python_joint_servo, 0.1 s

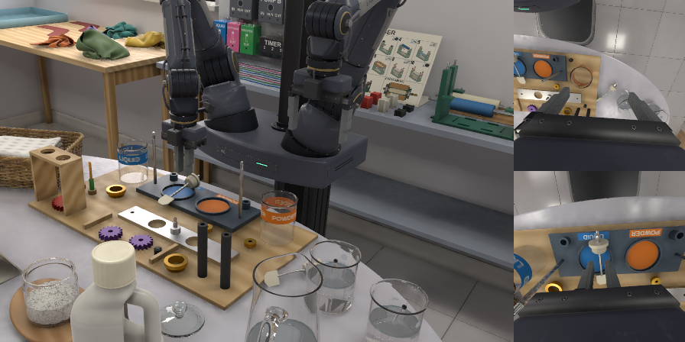R joints -28 39 -2 116 -28 38 49, 370 -50 825, 0 0 -100, -2 100 0, 19. L joints 6 -1 0 107 -21 73 0, 355 317 1015, 0 0 -100, 0 100 0, 110. Torso joints 462. Base. Camera 1292 821 1385, -75 -52 -41, -59 81 5
right.servo_j([-0.492, 0.675, -0.033, 2.021, -0.485, 0.668, 0.858])
right.gripper.move(0.019)
left.servo_j([0.104, -0.013, 0.002, 1.863, -0.364, 1.275, 0.002])
left.gripper.move(0.110)
torso.move(0.462)
base.move(0.000, 0.000, 0.000)

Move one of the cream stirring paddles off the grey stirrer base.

right.servo_j([-0.493, 0.713, -0.050, 2.028, -0.504, 0.615, 0.872])
